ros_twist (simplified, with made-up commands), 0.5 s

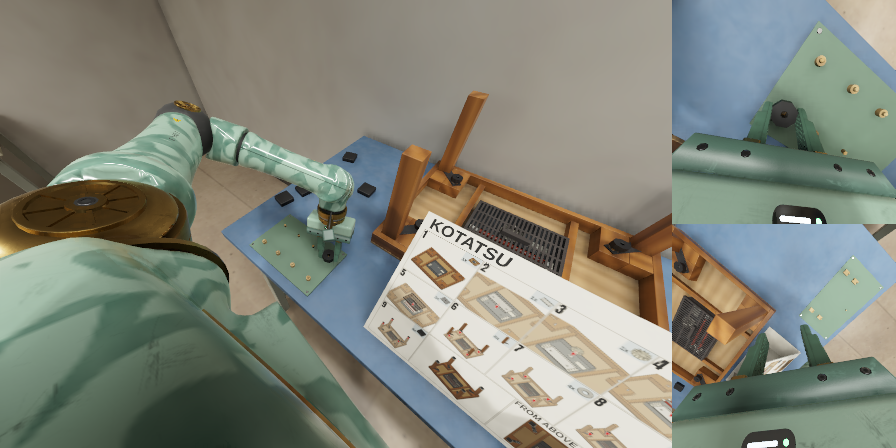R 551 -391 356, 20 -4 -98, -49 -87 -6, 45. L 379 314 26, -21 -13 -97, -51 86 0, 32. Base. Head 48 50. Camera 173 57 545, 43 48 -77, 74 -67 0

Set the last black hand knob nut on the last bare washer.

right_twist: {linear: {x: 0.000, y: 0.000, z: 0.000}, angular: {x: 0.00, y: 0.00, z: 0.00}}
right_gripper: {position: 0.045}
left_twist: {linear: {x: -0.001, y: 0.001, z: 0.133}, angular: {x: 0.00, y: 0.00, z: 0.00}}
left_gripper: {position: 0.000}
cmd_vel: {linear: {x: 0.000, y: 0.000}, angular: {z: 0.000}}
head: {pan: 0.00, tilt: 0.00}
